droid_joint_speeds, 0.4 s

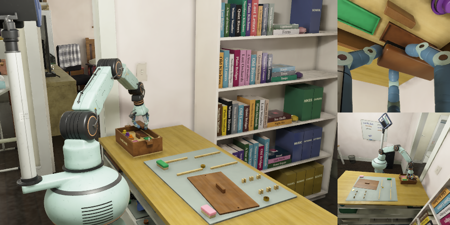R joints 41 52 67 0 42 -43, 506 -476 928, 14 -22 -97, 99 6 13, 40, tips 0 -28 146, 25 14 146, -23 14 146. Torso joints 304. Base. Camera -1361 248 1586, 87 -41 -28, -43 -90 -1

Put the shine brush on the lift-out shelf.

[-0.01, 0.11, -0.02, -0.01, -0.08, 0.02, 0.82, 0.000, 0.000, 0.000, 0.000, 0.000, 0.000, 0.000, 0.000, 0.000, 0.000, 0.000, 0.000, 0.000]
